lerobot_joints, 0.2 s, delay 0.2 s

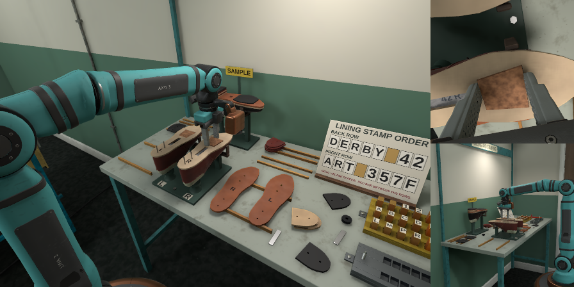R joints 19 -4 105 0 79 86, 587 -175 155, 1 0 -100, 97 -25 1, 49. Camera -123 -499 611, 78 34 -52, 36 -93 -7
{"j1.pos": 18.5, "j2.pos": -4.1, "j3.pos": 104.6, "j4.pos": 0.3, "j5.pos": 78.9, "j6.pos": 85.8, "grip.pos": 44}

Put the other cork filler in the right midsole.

{"j1.pos": 18.5, "j2.pos": -4.1, "j3.pos": 104.6, "j4.pos": 0.3, "j5.pos": 78.9, "j6.pos": 85.8, "grip.pos": 58}
